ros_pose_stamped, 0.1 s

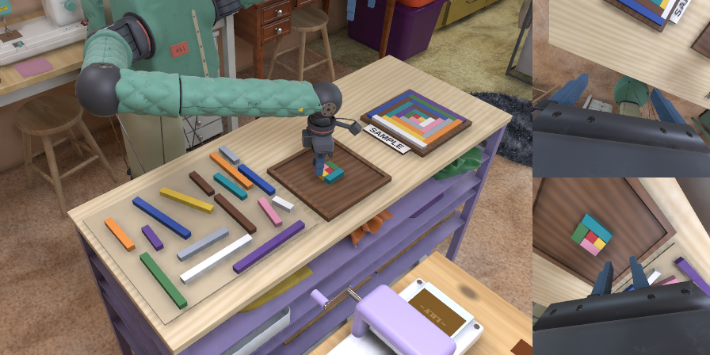R 831 -186 88, 0 0 -100, 71 -71 0, 30. L 629 303 291, 0 0 -100, 0 -100 0, 110. Camera 1384 -1063 983, -47 57 -67, 77 64 0
right_pose: {position: {x: 0.8308, y: -0.1857, z: 0.0882}, orientation: {x: -0.924, y: -0.382, z: 0.000, w: 0.001}}
right_gripper: {position: 0.0300}
left_pose: {position: {x: 0.6294, y: 0.3029, z: 0.2911}, orientation: {x: 1.000, y: 0.000, z: 0.000, w: 0.001}}
left_gripper: {position: 0.1100}

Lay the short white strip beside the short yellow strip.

right_pose: {position: {x: 0.8236, y: -0.2150, z: 0.0887}, orientation: {x: -0.963, y: -0.268, z: 0.000, w: 0.000}}
left_pose: {position: {x: 0.6296, y: 0.3030, z: 0.2909}, orientation: {x: 1.000, y: 0.000, z: 0.000, w: 0.001}}
